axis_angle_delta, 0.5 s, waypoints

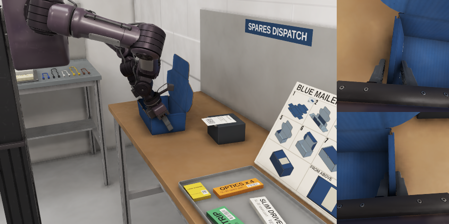R 491 -57 878, 46 -1 -89, -2 -100 0, 10. L 493 180 895, 44 -1 -90, -2 -100 0, 32. Base. Camera 31 -1385 1447, 31 89 -34, 94 -34 -3

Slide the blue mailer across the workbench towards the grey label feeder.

right position: -0.3 -0.2 -0.9; rotation: -0.33 0.29 0.90 0.9; gripper: 0.7
left position: 2.1 0.2 0.0; rotation: -0.06 -0.18 -0.98 3.9; gripper: 3.2
base: 0.0 0.1 0.0
